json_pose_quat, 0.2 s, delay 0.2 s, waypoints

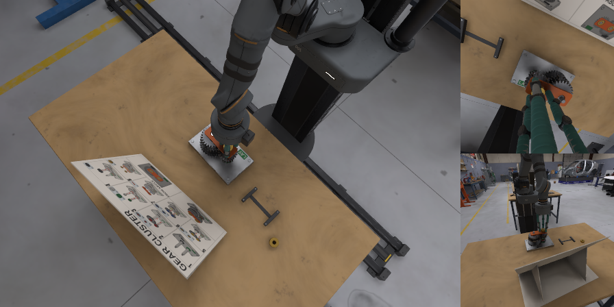R 500 35 141, 0 0 -100, 93 -36 0, 38. Base. Camera 721 246 953, -24 -22 -94, -74 67 3
{"arm": {"position": [0.500, 0.035, 0.141], "rotation": [0.001, -0.824, -0.567, -0.001], "gripper": 0.038}, "base": [0.000, 0.000, 0.000]}

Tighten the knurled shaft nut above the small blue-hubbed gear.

{"arm": {"position": [0.500, 0.035, 0.142], "rotation": [0.000, -0.615, -0.788, -0.001], "gripper": 0.023}}
